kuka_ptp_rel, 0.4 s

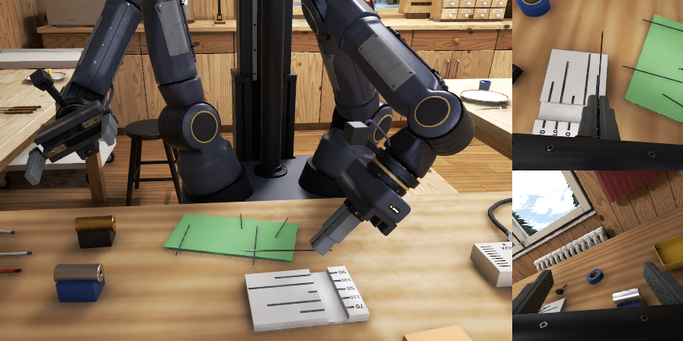R joints 55 -11 -2 137 101 64 57, 382 -371 968, 99 14 -7, 9 -90 -42, 110. L joints 126 -55 114 88 72 80 65, 502 -24 865, 0 -66 -75, -100 -1 0, 1. Torso joints 350. Camera 991 -189 1206, -90 13 -41, 15 99 0

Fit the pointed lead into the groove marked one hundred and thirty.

R: PTP_REL {A1 0.01, A2 0.08, A3 -0.02, A4 0.02, A5 0.02, A6 0.04, A7 -0.10}
L: PTP_REL {A1 0.59, A2 -2.26, A3 -0.92, A4 -2.85, A5 -2.51, A6 0.20, A7 0.94}
L: GRIP(3.4)
